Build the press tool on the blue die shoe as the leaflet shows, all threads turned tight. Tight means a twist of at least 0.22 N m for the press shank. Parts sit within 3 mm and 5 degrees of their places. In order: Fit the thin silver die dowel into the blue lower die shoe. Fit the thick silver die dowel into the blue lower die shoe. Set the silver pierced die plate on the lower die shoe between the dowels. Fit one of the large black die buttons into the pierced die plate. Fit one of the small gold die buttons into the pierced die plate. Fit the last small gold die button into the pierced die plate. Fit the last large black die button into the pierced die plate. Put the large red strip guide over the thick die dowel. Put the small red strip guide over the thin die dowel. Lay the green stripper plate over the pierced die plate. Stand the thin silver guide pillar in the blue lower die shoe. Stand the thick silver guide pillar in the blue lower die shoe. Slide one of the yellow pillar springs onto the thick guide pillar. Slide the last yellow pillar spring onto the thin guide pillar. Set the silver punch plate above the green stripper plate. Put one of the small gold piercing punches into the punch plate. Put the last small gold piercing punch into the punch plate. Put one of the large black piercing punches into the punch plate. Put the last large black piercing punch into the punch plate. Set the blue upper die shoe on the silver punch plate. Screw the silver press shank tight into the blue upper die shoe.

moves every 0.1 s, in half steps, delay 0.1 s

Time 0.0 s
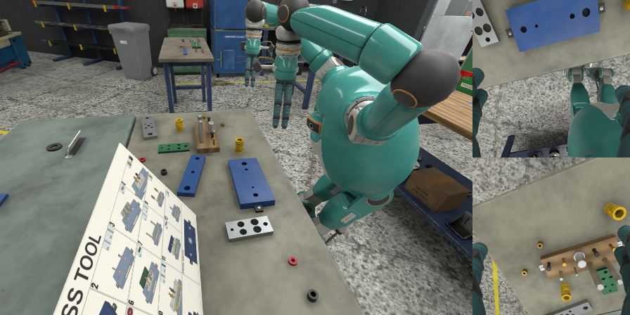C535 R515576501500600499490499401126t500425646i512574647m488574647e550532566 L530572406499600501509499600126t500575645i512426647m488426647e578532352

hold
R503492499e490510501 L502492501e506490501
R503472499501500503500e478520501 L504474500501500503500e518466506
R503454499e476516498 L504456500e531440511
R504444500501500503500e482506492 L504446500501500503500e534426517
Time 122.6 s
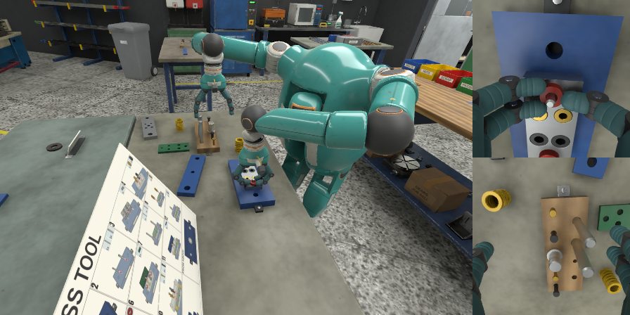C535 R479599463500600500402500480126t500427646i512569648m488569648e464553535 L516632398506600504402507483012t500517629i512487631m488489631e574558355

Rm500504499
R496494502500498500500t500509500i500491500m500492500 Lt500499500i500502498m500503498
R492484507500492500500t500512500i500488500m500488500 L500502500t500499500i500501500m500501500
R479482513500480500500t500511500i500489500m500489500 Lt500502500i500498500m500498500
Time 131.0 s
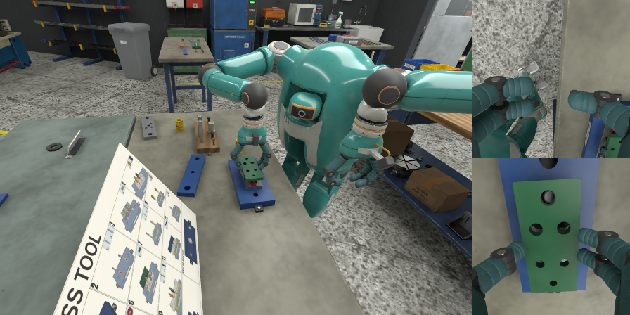C535 R513621409501600499598499521050t500466645i512533646m488533646e476571475 L567598360500600500402500483030t500524630i512477631m488477631e642537353

hold
R500502500
R500506500
R502506501
R502504501
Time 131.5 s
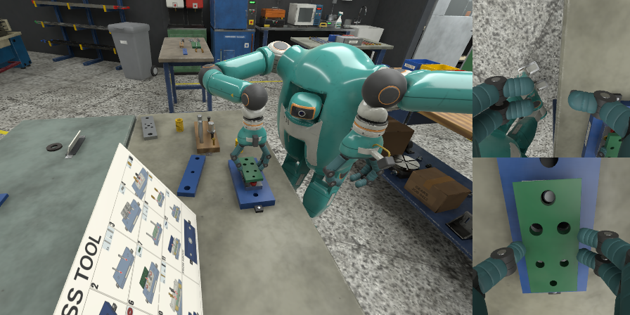C535 R513622409501600499598499520050t500466645i512533646m488533646e476572475 L567598360500600500402500483030t500524630i512477631m488477631e642537353

R500502500
R499502502
R499506502
R500508500
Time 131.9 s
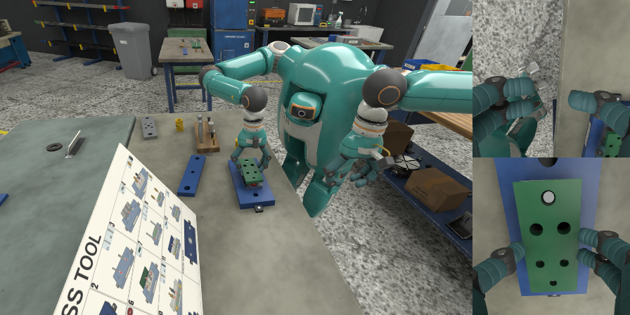C535 R513624409501600499598499520050t500466645i512533646m488533646e476572475 L567598360500600500402500483030t500524630i512477631m488477631e642537353

R500506500
R500502500
hold
hold
R500504500t500514497i500488498m500488498
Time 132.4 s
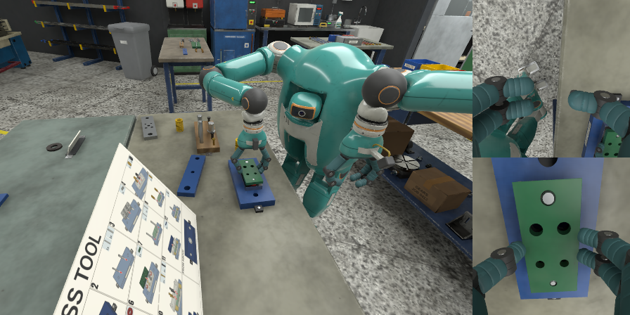C535 R513625409501600499598499520051t500466645i512533646m488533646e476573475 L567598360500600500402500483030t500524630i512477631m488477631e642537353

Rt500500501i500499500m500499500
Rt500499500i500501500m500501500
Rt500498500i500503500m500503500
R497502501t500497499i500504500m500504500
R497496501t500494500i500507500m500507500
R499478502t500494500
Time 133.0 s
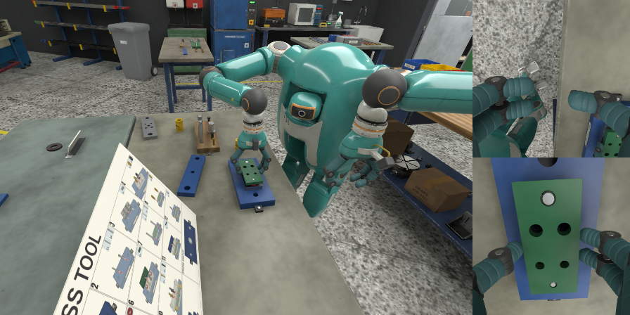C535 R513625409501600499598499520058t500462645i512537646m488537646e476573475 L567598360500600500402500483030t500524630i512477631m488477631e642537353

R497462505
R486460517
R473468531
R455472550502500501500
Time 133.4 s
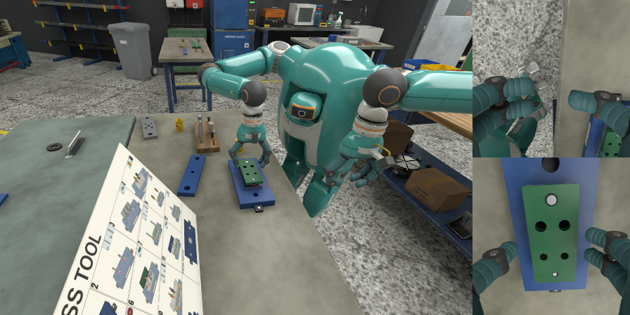C535 R511618412501600498598499520067t500457645i512542646m488542646e474569479 L567598360500600500402500483030t500524630i512477631m488477631e642537353

R440474567t500505500i500496500m500496500
R434476575t500512500i500488500m500488500
R433474577t500512500
R433474577t500512500i500488500m500488500e474476589
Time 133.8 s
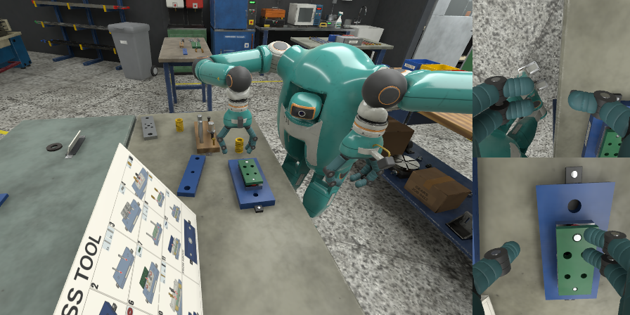C535 R498612426501600499598500521054t500464645i512535646m488535646e466566496 L567598360500600500402500483030t500524630i512477631m488477631e642537353

R434474578502500501500t500511500i500489500m500488500
R434474578t500502500i500500501m500499500
R434476575t500507498i500495499m500495499
R434476575t500503500i500497500m500497500
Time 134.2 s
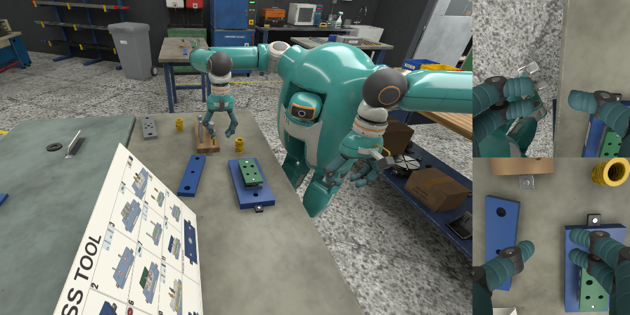C535 R485607441500600499598500521034t500475645i512526646m488525646e463563511 L567598360500600500402500483030t500524630i512477631m488477631e642537353

R434476575i500495500
R437478572502500501500t500502501i500496500m500497500
R444484565t500504499i500496499m500496499
R460498546t500515495i500489497m500489497
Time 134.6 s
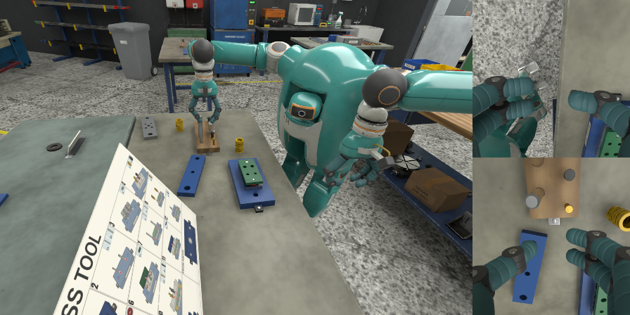C535 R469602459500600499598500521027t500478645i512522646m488522646e464558534 L567598360500600500402500483030t500524630i512477631m488477631e642537353

R475510527t500502500i500498500m500499500
R489510512t500508498i500493499m500494499
Rt500492503i500504502m500504502
hold
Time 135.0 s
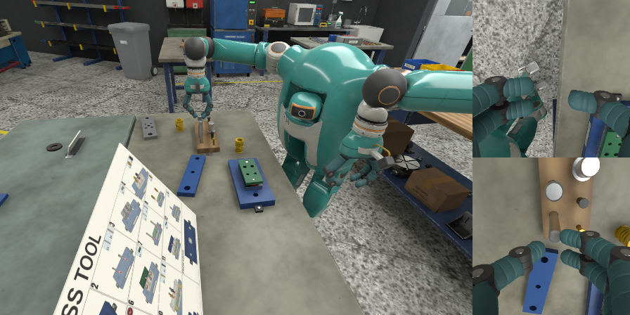C535 R464603464500600499598500521012t500486643i512515645m488516645e464558538 L567598360500600500402500483030t500524630i512477631m488477631e642537353

hold
hold
hold
R502508501
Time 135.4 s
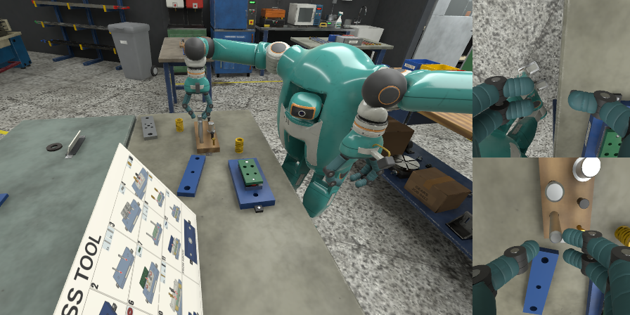C535 R464603464500600500598500521024t500479645i512519647m488520646e464558538 L567598360500600500402500483030t500524630i512477631m488477631e642537353

R506518501
R506528501
R502534501t500504500i500496500m500496500
R500530500t500505500i500495500m500495500
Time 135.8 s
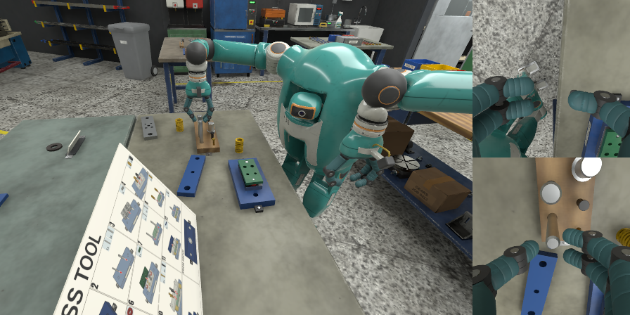C535 R465608464500600500598500520023t500479645i512519647m488519647e464560538 L567598360500600500402500483030t500524630i512477631m488477631e642537353

R500520500t500505500i500495500
R500510500t500505500i500495500m500495500
Rt500505500i500495500m500495500
R500500500t500505500i500495500m500495500
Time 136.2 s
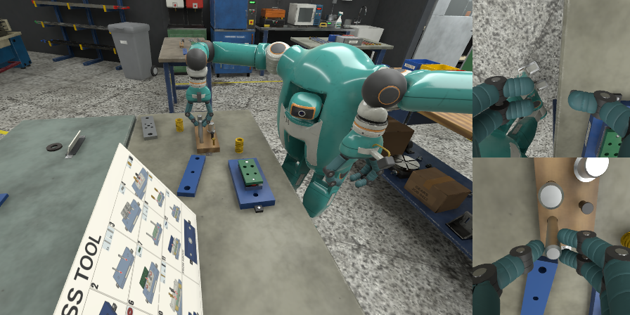C535 R465611464500600500598500520010t500486646i512513647m488513647e464562539 L567598360500600500402500483030t500524630i512477631m488477631e642537353

Rt500501500i500497500m500495500
Ri500500499m500495500
Rt500508496i500493497m500495497
Rt500517492i500488495m500491495
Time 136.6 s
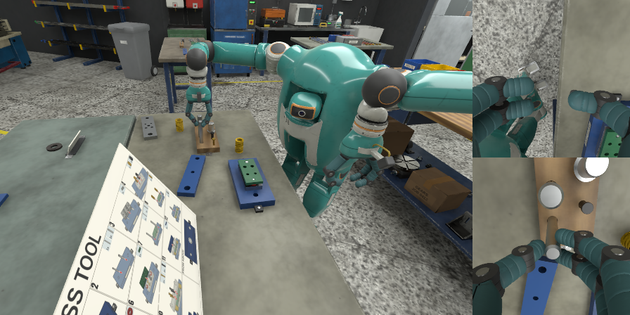C535 R465611464500600500598500521007t500486646i512512647m488509647e464562539 L567598360500600500402500483030t500524630i512477631m488477631e642537353

Ri500488495m500491495
R500496500
R500476500t500514494i500488495
R501456498e500474493
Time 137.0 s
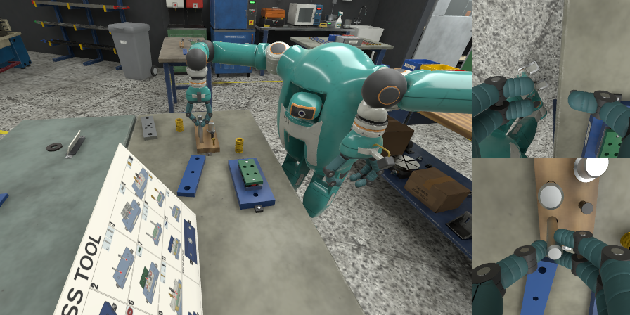C535 R465609464500600500598500521004t500489645i512511646m488509646e464561538 L567598360500600500402500483030t500524630i512477631m488477631e642537353

R506444490
R514444476t500515493i500487495m500490496
R529458454t500517492i500486494m500489495
R541474436t500518491i500484493m500487494
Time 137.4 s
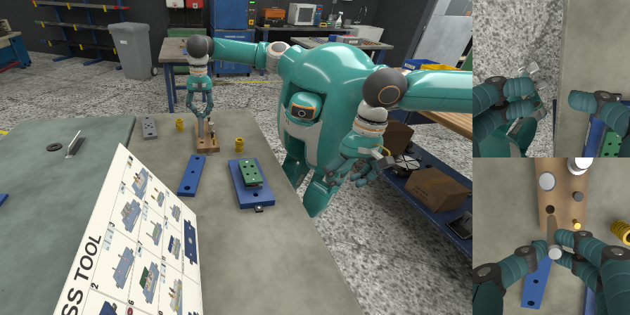C535 R468598459500600499598500521004t500489645i512511646m488509646e463556532 L567598360500600500402500483030t500524630i512477631m488477631e642537353

R551484423t500519490i500483492m500486493e492478414
R555486416e497472408
R557486413500502500500e504484401
R557488413e510492399
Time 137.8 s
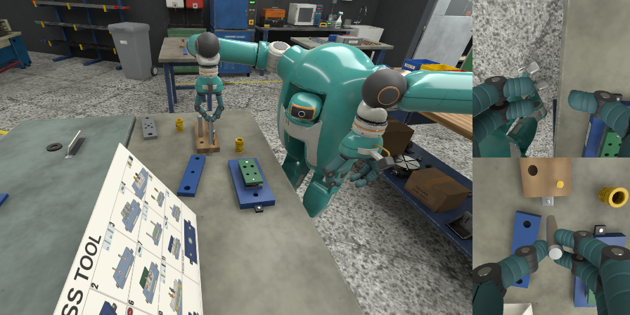C535 R480595441500600500598500520003t500490645i512511646m488509645e463553512 L567598360500600500402500483030t500524630i512477631m488477631e642537353

R557490413
R557490413e523480405
R557486413e531464410
R558486416e538472411
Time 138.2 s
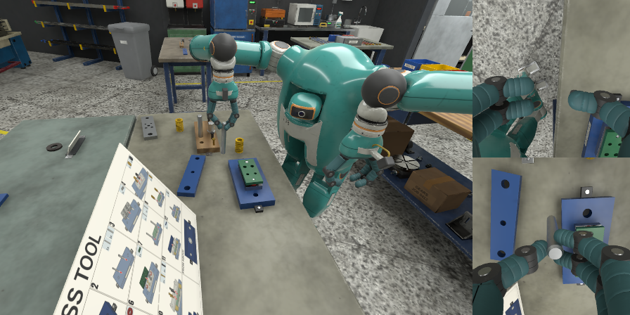C535 R493593422500600500598500520003t500490645i512511646m488509645e468548491 L567598360500600500402500483030t500524630i512477631m488477631e642537353

R558488416e542486411
R557490413e549488411
R554494414
R555496416
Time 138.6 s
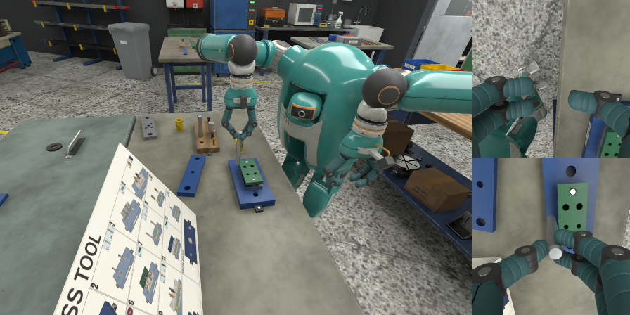C535 R506591404500600500598500520003t500490645i512511646m488509645e479546472 L567598360500600500402500483030t500524630i512477631m488477631e642537353

R547504430
R535516447
R525540461
R519558472
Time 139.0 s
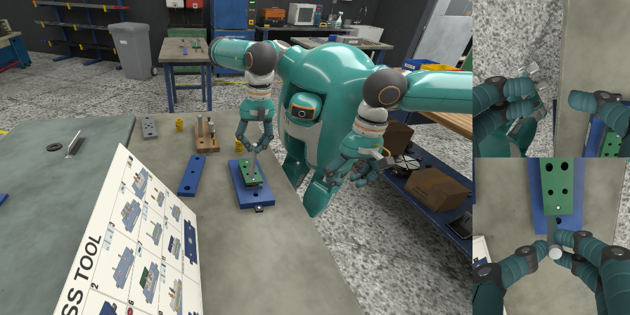C535 R514595391500600500598500520003t500490645i512511646m488509645e489548460 L567598360500600500402500483030t500524630i512477631m488477631e642537353

R513556482500500500500
R509540489
R506522494
hold
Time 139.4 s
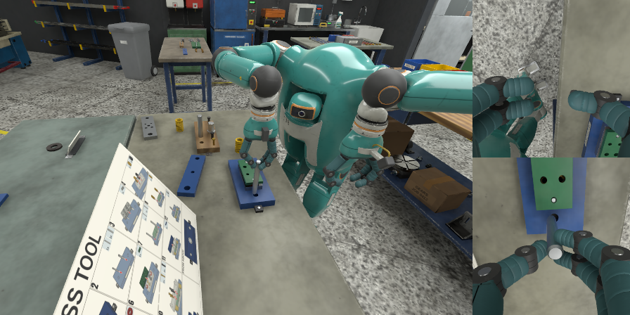C535 R517605388500600501598500520003t500490645i512511646m488509645e491553457 L567598360500600500402500483030t500524630i512477631m488477631e642537353

hold
hold
hold
R499500502501500498500
R499500502500500496500
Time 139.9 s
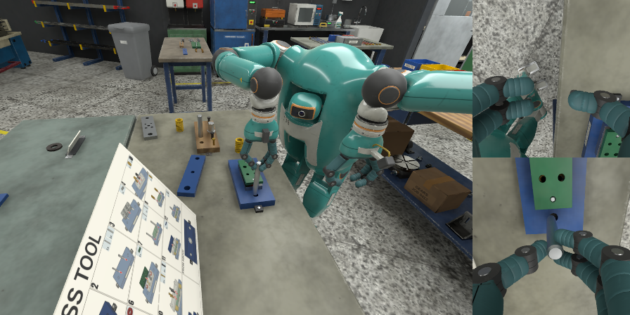C535 R517605388500600500598500520003t500490645i512511646m488509645e491553457 L567598360500600500402500483030t500524630i512477631m488477631e642537353

R499502502501500494500
R501504503e500496500
R502506501
R500504500
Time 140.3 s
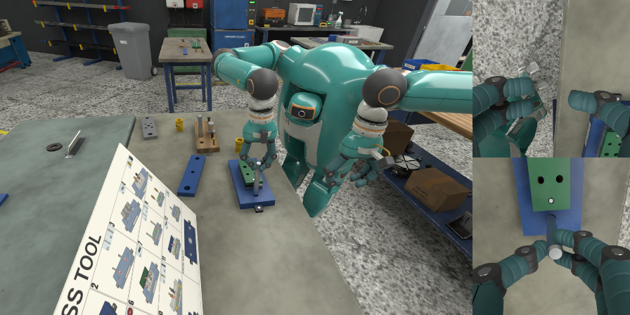C535 R517606388503600501598497520003t500490645i512511646m488509645e490553458 L567598360500600500402500483030t500524630i512477631m488477631e642537353

R500506500
R500504500
R500506500
R500508500
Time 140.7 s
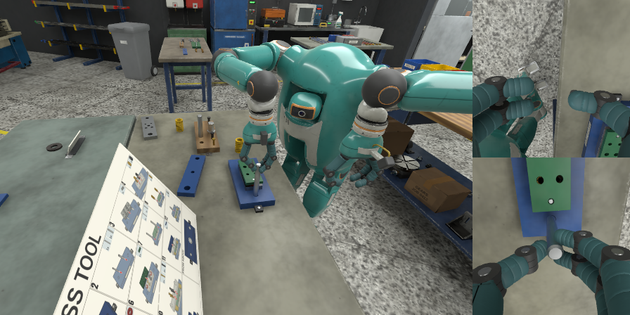C535 R517607388503600501598497520003t500490645i512511646m488509645e490554458 L567598360500600500402500483030t500524630i512477631m488477631e642537353

R500510500
R500510500
R500510500
R500510500m500487494
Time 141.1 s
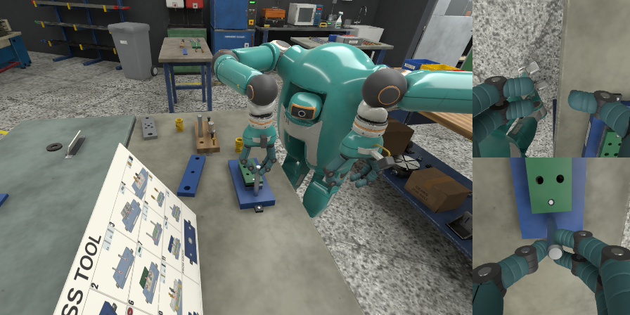C535 R517609388503600501598497520003t500490645i512511646m488509645e490556458 L567598360500600500402500483030t500524630i512477631m488477631e642537353

R500508500
R500506500
hold
hold
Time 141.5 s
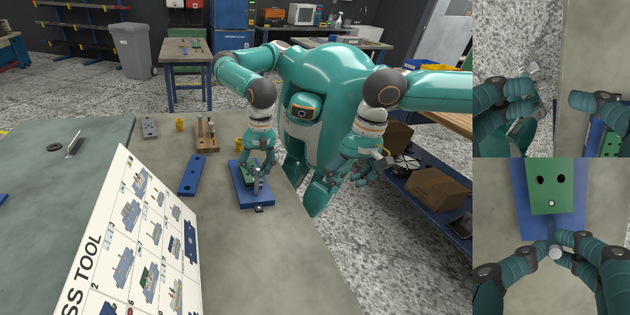C535 R516611388503600501598497520003t500490645i512511646m488509645e490557458 L567598360500600500402500483030t500524630i512477631m488477631e642537353

hold
Rt500510496i500491497m500493498
Rt500501500i500499500m500499500
Rt500498500i500501500m500501500
Rt500497499i500503499m500503499
Rt500497499i500504499m500504499
R500496500t500493500i500507500m500508500
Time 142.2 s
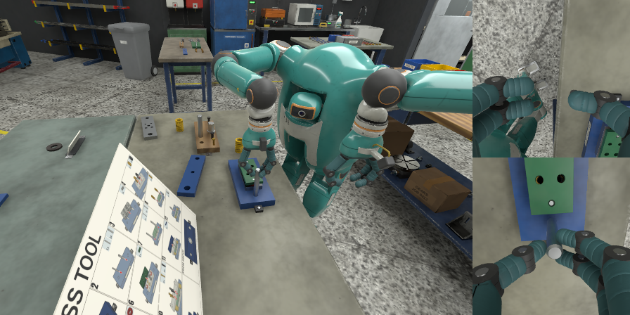C535 R516611388503600501598497520010t500486645i512514646m488512645e490557458 L567598360500600500402500483030t500524630i512477631m488477631e642537353

R499476502t500493501i500507501m500509501
R497456505i500504500m500506501
R489450519t500496500i500504500m500505501
R480460535t500497500
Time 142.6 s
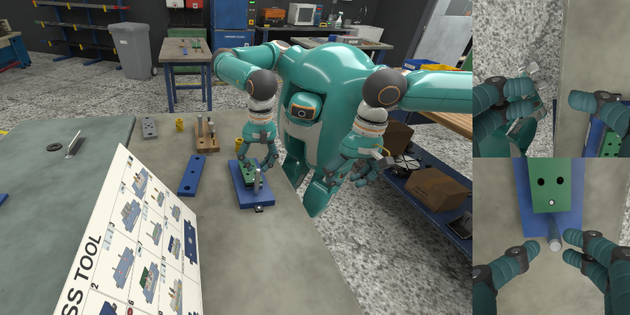C535 R515603390503600501598497520024t500479645i512520646m488520646e489553460 L567598360500600500402500483030t500524630i512477631m488477631e642537353

R466474559
R454488580e440492572
R445496591501500503500
R445498595
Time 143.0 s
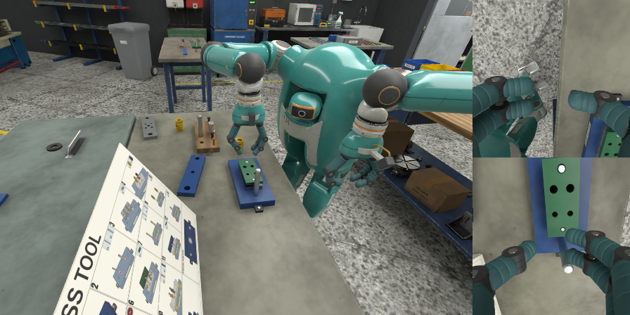C535 R508600403503600501598497520028t500477645i512522647m488522647e480551469 L567598360500600500402500483030t500524630i512477631m488477631e642537353

R445500595
R445498595
R445498595
R445498595500500500500e471494603
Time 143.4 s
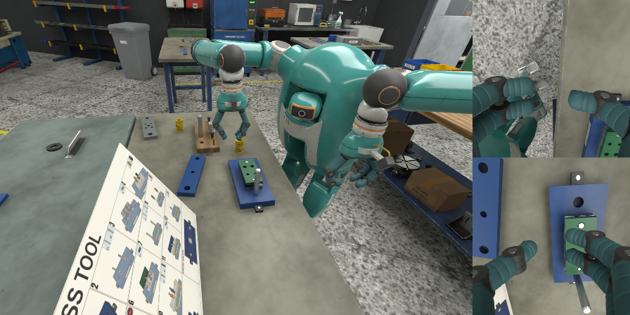C535 R494599427502600501598498520028t500477645i512522647m488522647e466552495 L567598360500600500402500483030t500524630i512477631m488477631e642537353

R443498594
R445498595
R446498594502500501500
R444500593
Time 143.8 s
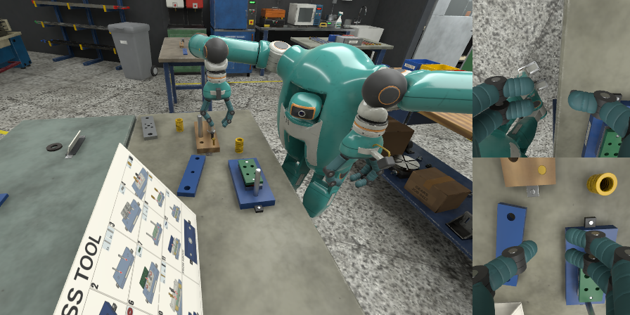C535 R481599447501600500598499519028t500477645i512522647m488522647e463551519 L567598360500600500402500483030t500524630i512477631m488477631e642537353

R444500593
R446500594e520484606
R447500592499500502500
R451502585
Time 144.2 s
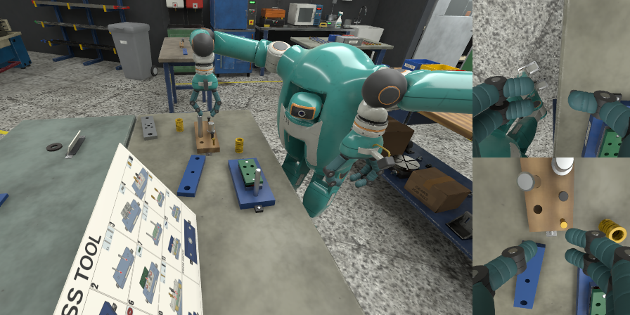C535 R469599468500600500598500520028t500477645i512522647m488522647e466548542 L567598360500600500402500483030t500524630i512477631m488477631e642537353

R464512562502500501500
R477518535
R489514515
hold
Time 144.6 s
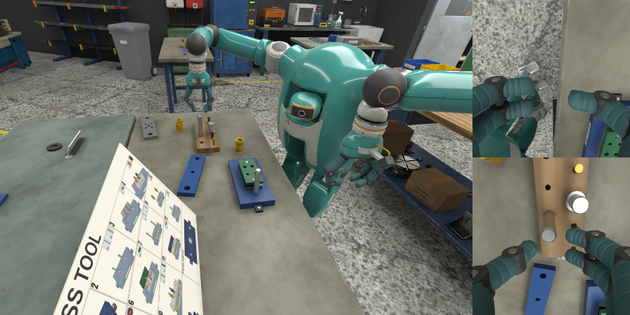C535 R464602477500600500598500520028t500477645i512522647m488522647e470548551 L567598360500600500402500483030t500524630i512477631m488477631e642537353

hold
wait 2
R497510498
R495524497
R497534498
